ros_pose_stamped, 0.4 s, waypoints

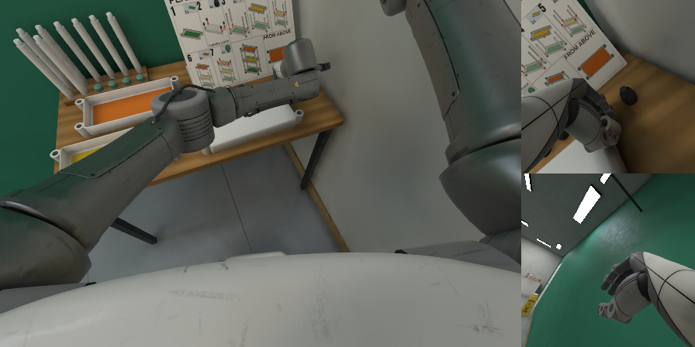R 748 73 648, -8 90 -43, 14 44 89, 23, tips 15 31 134, 26 71 135, 7 70 135, -11 44 71. L 746 -157 28, 0 0 -100, -99 -17 0, 20, tips 15 -28 134, 26 -62 135, 6 -67 135, -11 -47 60. Base. Head -6 61. Camera 122 -8 589, 47 -5 -88, -10 -100 0
right_pose: {position: {x: 0.7485, y: 0.0727, z: 0.6475}, orientation: {x: -0.040, y: -0.844, z: -0.530, w: 0.071}}
right_gripper: {position: 0.0230}
right_thumb: {thumb_x: 0.0154, thumb_y: 0.0312, thumb_z: 0.1343}
right_index: {index_x: 0.0261, index_y: 0.0707, index_z: 0.1350}
right_middle: {middle_x: 0.0069, middle_y: 0.0700, middle_z: 0.1350}
right_ring: {ring_x: -0.0106, ring_y: 0.0435, ring_z: 0.0715}
left_pose: {position: {x: 0.7456, y: -0.1571, z: 0.0281}, orientation: {x: 0.764, y: -0.646, z: -0.001, w: 0.001}}
left_gripper: {position: 0.0198}
left_thumb: {thumb_x: 0.0149, thumb_y: -0.0284, thumb_z: 0.1339}
left_index: {index_x: 0.0255, index_y: -0.0622, index_z: 0.1354}
left_middle: {middle_x: 0.0061, middle_y: -0.0666, middle_z: 0.1352}
left_ring: {ring_x: -0.0110, ring_y: -0.0469, ring_z: 0.0604}
base: {forward: 0.0000, left: 0.0000, turn_left: 0.000}
head: {pan: -0.099, tilt: 1.070}

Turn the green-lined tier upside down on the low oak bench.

right_pose: {position: {x: 0.7482, y: 0.0726, z: 0.6477}, orientation: {x: -0.039, y: -0.842, z: -0.533, w: 0.069}}
right_gripper: {position: 0.0229}
right_thumb: {thumb_x: 0.0151, thumb_y: 0.0313, thumb_z: 0.1342}
right_index: {index_x: 0.0260, index_y: 0.0706, index_z: 0.1349}
right_middle: {middle_x: 0.0060, middle_y: 0.0691, middle_z: 0.1352}
right_ring: {ring_x: -0.0106, ring_y: 0.0435, ring_z: 0.0716}
left_pose: {position: {x: 0.7455, y: -0.1572, z: 0.0286}, orientation: {x: 0.761, y: -0.649, z: -0.002, w: 0.001}}
left_gripper: {position: 0.0215}
left_thumb: {thumb_x: 0.0149, thumb_y: -0.0273, thumb_z: 0.1340}
left_index: {index_x: 0.0255, index_y: -0.0633, index_z: 0.1355}
left_middle: {middle_x: 0.0061, middle_y: -0.0676, middle_z: 0.1353}
left_ring: {ring_x: -0.0110, ring_y: -0.0463, ring_z: 0.0605}
base: {forward: -0.0006, left: -0.0005, turn_left: 0.000}
